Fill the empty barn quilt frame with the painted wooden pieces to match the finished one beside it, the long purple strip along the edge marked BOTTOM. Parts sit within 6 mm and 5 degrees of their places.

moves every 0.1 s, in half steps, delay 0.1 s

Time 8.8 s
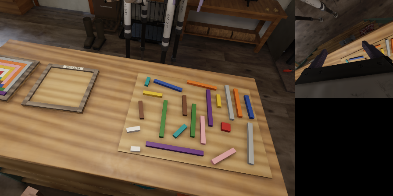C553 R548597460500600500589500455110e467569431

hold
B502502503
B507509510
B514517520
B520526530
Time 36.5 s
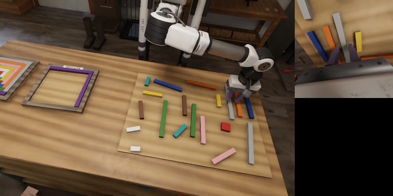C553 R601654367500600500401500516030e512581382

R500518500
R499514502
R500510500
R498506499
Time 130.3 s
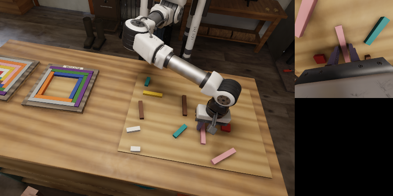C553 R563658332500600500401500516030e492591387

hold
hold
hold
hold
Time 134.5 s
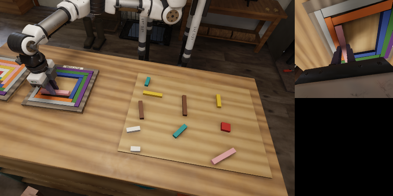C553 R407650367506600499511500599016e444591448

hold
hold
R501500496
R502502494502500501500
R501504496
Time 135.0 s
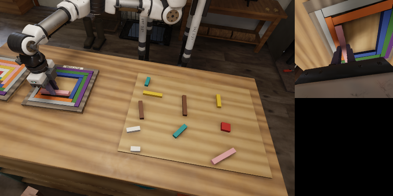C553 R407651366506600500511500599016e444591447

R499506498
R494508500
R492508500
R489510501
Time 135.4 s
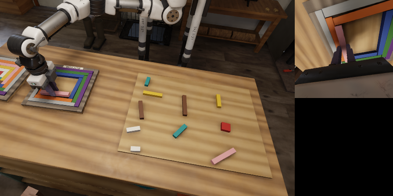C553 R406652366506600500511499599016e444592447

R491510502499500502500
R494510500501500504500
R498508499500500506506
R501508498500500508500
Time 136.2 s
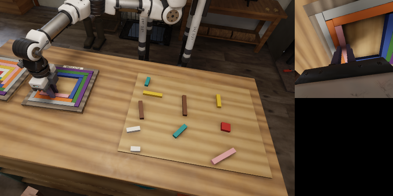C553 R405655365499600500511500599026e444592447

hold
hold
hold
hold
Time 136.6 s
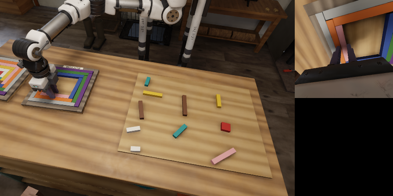C553 R405655365500600500511500599020e444592447

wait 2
R502486499
R509470496500498500510
R534458489500496500500
R560458479500494500500
R585466470500492500500
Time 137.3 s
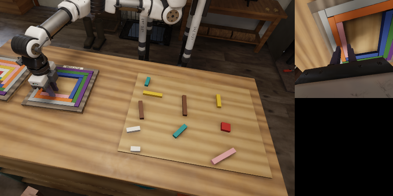C553 R410649364500600500510500600021e444587448

R599476465500490500500
R605486465500488500500
R606490463500488500500
R606496463501490498500
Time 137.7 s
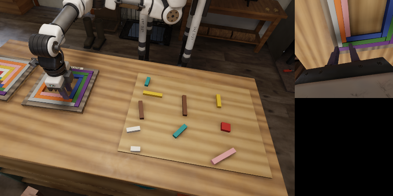C553 R430644357499600500502500600030e446583446

R606498463501490498500
R606500463500490500500
R606500463500490500500
R606502463500490500500e515504454
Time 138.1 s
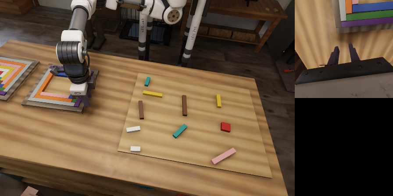C553 R452644349499600500495500600030e449581439

R604502462501490498500e518504451
R606500463501490498500e523500448
R605500465500490500500
R606500463500490500500
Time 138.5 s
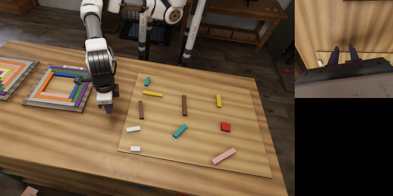C553 R474644341500600500488500599030e453581428

R606500463500490500500
R606500463500490500500
R605502465500488500500
R604502462499488498500
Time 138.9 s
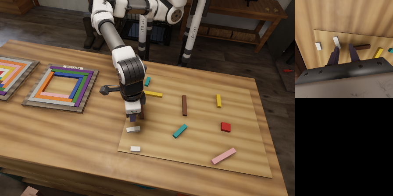C553 R497644333499600500480499598030e462580415

R604502462499490498500
R604500462500490500500
R606500463500490500500
R606502463500490500500
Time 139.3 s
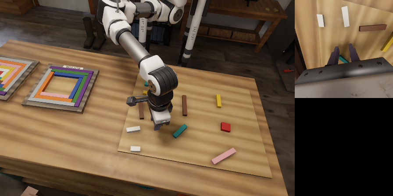C553 R518644326500600500473500596030e473581402

R606502463500490500500
R606502463500490500500
R606502463498490499500
R604504462498490499500
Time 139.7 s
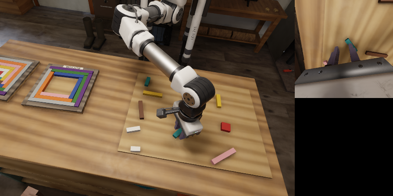C553 R541645318500600501466499594030e490583390

R604506462498490499500
R606510463501490498500
R603514464501490498500
R594520468500490500500
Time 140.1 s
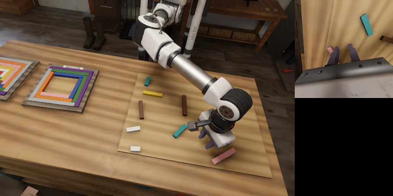C553 R563646310500600501459500591030e510587381

R578526474498492499500
R553528481498496499500
R528526489
R510516494
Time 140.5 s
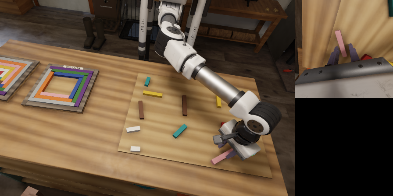C553 R577651305500600500455500589030e523592378

hold
R500500500
hold
hold
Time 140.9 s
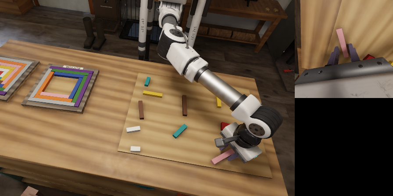C553 R578653305500600500455500589030e524592378

hold
R501506498
R501514496
R501520498
R501520498
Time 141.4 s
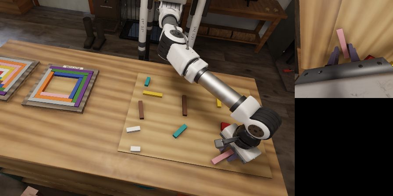C553 R578655305500600500455500589030e524594378

R500516500
R502510501
R500504500
hold
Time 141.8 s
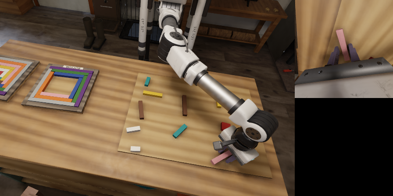C553 R578657304500600500455500589030e524595378

R500500500500500500478
hold
hold
hold
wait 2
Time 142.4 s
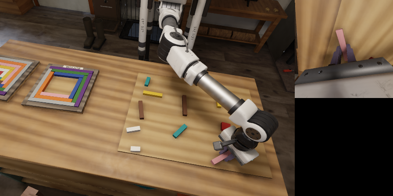C553 R578657304500600500455500589016e524595378

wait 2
R500484500
R495466503
R472452511500496500500
R444450524500490500500
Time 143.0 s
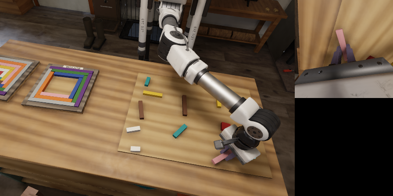C553 R577653305500600500455500589016e521591378

R416458533500486500500
R401472541499484502500
R395484544499484502500
R394490545500484500500e393492543
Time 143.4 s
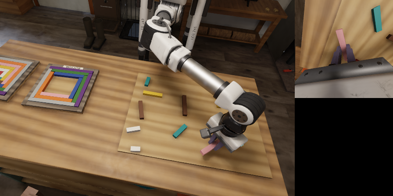C553 R560646312499600499446501584016e500585385

R394494545500484500500e397494550
R394498545500484500500
R394498545499482502500
R394498545499482502500
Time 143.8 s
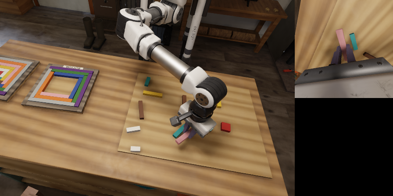C553 R537645322499600498436501577016e480583396

R395498544499484502500
R395500544500484500500
R396500546500484500500
R394500545500484500500
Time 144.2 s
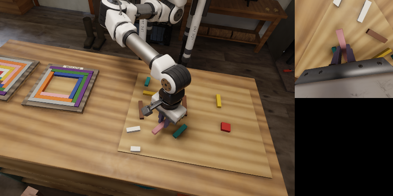C553 R515645331499600498427501569016e464582410

R395498544499484502500
R395500544499484502500
R394500545499484502500
R394500545499484502500
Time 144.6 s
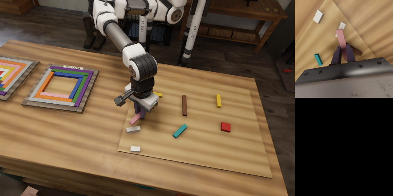C553 R493645340498600497420500560016e454583426

R395498544500484500500
R395500544500484500500
R394500545498484499500
R394500545498484501500
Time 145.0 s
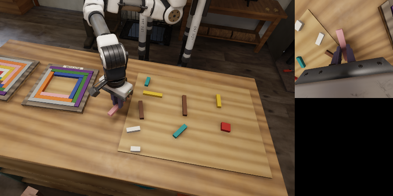C553 R471644349499600497413501550016e447584441

R394498545499484502500
R397500544499482502500
R397500544499482502500
R394500545498484501500
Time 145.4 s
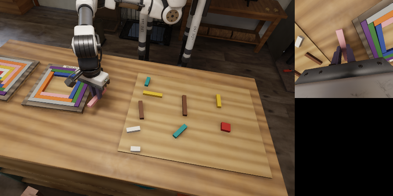C553 R449644359499600495408500538016e444586454

R394500545498484499500
R395500544498484499500
R395502544499484502500
R395504544499484502500
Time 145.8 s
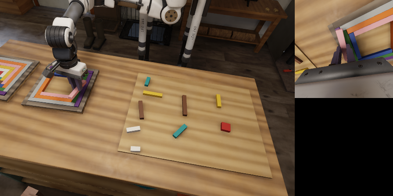C553 R427644368499600494404501527016e442589462

R396506546499484502500
R398508545498484501500
R406514540498484501500
R418520533500486500500
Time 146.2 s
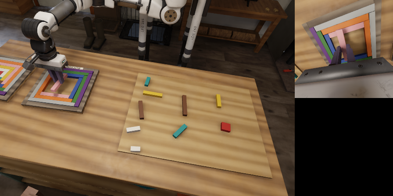C553 R405645378499600493401500516016e442592465

R444524524500492500500
R467524514
R486516506
hold
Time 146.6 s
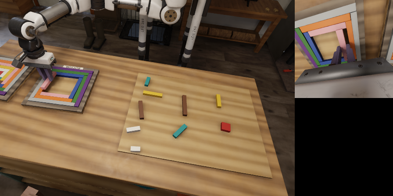C553 R395650382500600493401501511016e441595465

hold
hold
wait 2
R496500501502500501500
R494502500503500503500
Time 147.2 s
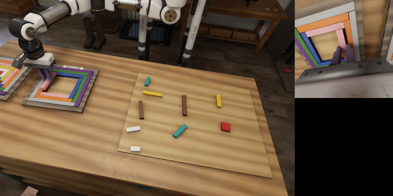C553 R395650382500600493401500511016e441595464

R496506501
R498506501
R497508503
R499508504
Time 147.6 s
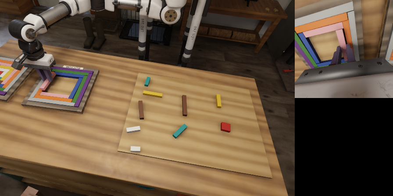C553 R394651382498600495401499511016e441595464

R501510504
R501510504
R499510502504500499500
R500510500509500498506
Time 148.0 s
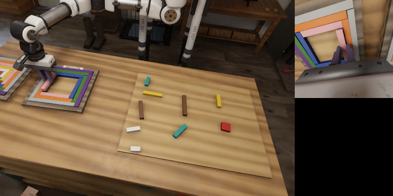C553 R394653383498600495401499511016e441596464

R499508498511498499500
R499506498508500500500
R499504498504500499500
R498502499502500501510
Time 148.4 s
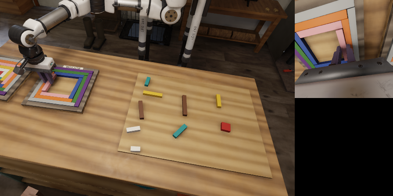C553 R393655383499600501401499511016e441596460

R500500500500500500504
R500500500
hold
hold
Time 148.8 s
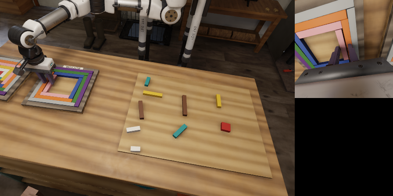C553 R393655383499600501401499511020e441596460

hold
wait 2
R504484499
R513466497500500500510
R539456494
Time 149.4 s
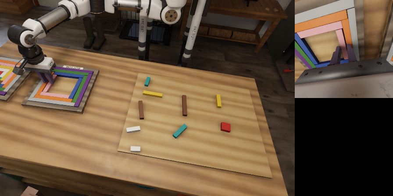C553 R394652383499600501401499511020e441594460

R569458490
R595466487e502482532
R610478485
R616488486
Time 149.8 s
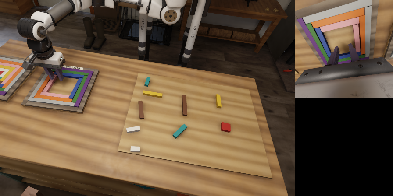C553 R412645380499600501401499511030e442590466

R616492484500498500500
R616496484
R617500482
R617502482
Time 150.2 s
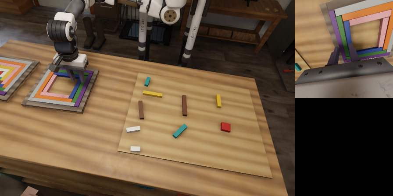C553 R436644377498600501401498510030e442587467

R617500482
R616500484
R616500484
R616502484501498498500
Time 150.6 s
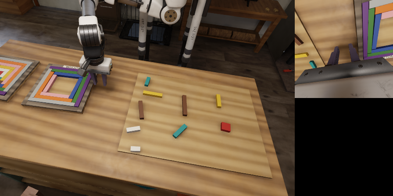C553 R461645374499600501401499510030e443584462

R614502484
R614502484
R617500482
R617500482e514494433
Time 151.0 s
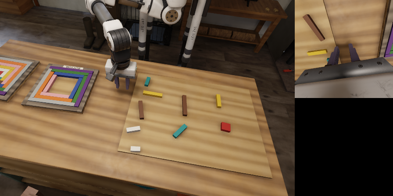C553 R485645370499600501400499510030e445582451

R614502484e517496430
R614502484e523496423
R616502484
R616502484
